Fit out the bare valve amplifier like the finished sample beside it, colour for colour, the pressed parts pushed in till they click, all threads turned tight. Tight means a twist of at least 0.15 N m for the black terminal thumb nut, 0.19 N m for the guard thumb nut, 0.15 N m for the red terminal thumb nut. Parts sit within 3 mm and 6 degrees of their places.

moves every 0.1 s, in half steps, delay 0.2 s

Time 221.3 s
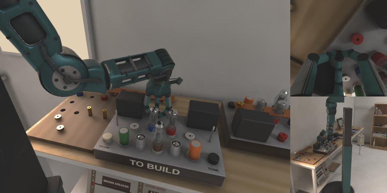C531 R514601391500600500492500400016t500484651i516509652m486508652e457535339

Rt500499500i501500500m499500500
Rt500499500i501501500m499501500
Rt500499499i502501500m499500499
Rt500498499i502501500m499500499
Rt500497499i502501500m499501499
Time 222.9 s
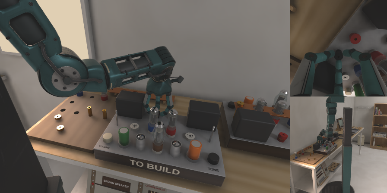C531 R514598391500600500492500400026t500479651i519511652m482511652e456535338

R479420503500482502500
R463430506500474502500
R446448510498468500500i500500499
R431468513498464500500
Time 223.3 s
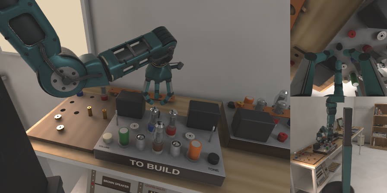C531 R512583391500600500498500400028t500477652i519511653m480511652e456535338

R421480514500462502500
R415490515500462502500
R412496517500464502500
R412500518500464500500
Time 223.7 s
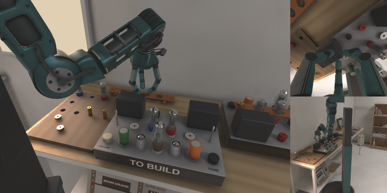C531 R498575394501600500523500403028t500478653i519511652m480511653e452537338

R410502516500464500500
R412510517500464502500
R416520517500464502500
R423538514500464502500
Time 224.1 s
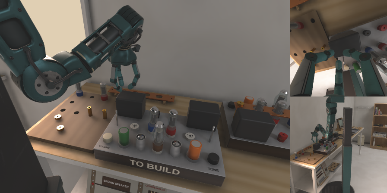C531 R479575398501600500549499413028t500478653i519511652m480511653e445538336

R433554512502468502500
R456564507502476502500
R475566502500484500500
R490556500500490500500
